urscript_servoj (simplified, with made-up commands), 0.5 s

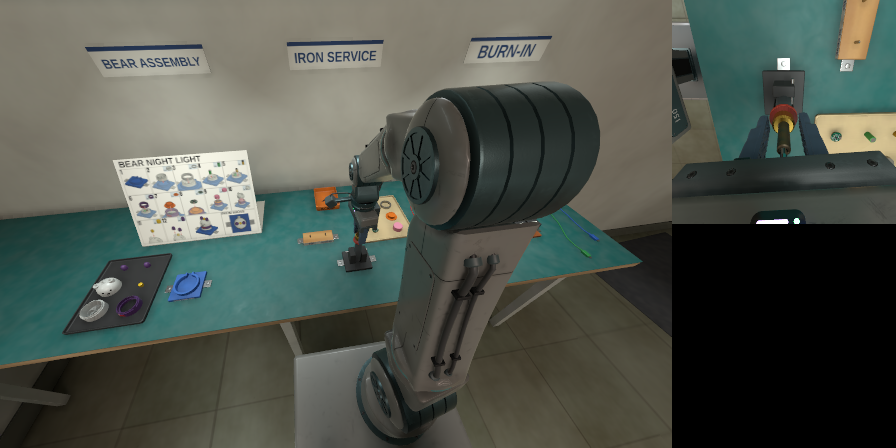R joints -11 6 -12 123 2 50 82, 433 1 135, 0 0 -100, 99 10 0, 35. Torso joints 429. Camera 3 138 642, 69 -10 -72, -15 -99 0
servoj([-0.1990, 0.1114, -0.2101, 2.1533, 0.0321, 0.8782, 1.4392])
rq_move(174)
set_torso([0.429])

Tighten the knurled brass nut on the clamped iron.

servoj([-0.1072, 0.1055, -0.1129, 2.1588, 0.0196, 0.8692, 0.2696])
